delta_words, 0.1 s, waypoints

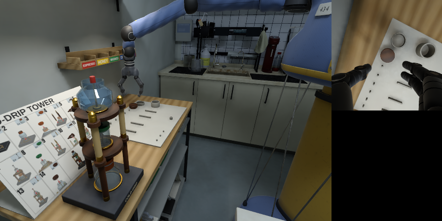R -221 370 1116, 0 100 0, 100 0 2, 79, tips 0 -52 177, 15 50 178, -15 50 179. Base. Camera 492, 0 40 91, 100 -1 0

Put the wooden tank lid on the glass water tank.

R left 2 down 44 away 18 cw 1 open 1t500500500i500500500m500500500 B500500500
